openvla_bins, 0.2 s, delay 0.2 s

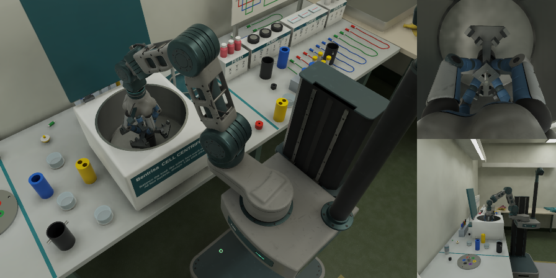R -228 -47 1191, 1 63 78, -63 -60 49, 36, tips 0 -28 156, 28 0 156, 0 27 156, -28 0 156. Base. Camera 1053, -1 -64 -77

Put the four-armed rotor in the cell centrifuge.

128 128 128 128 128 128 82 128 125 128 132 128 129 128 132 129 124 128 129 128 128 128
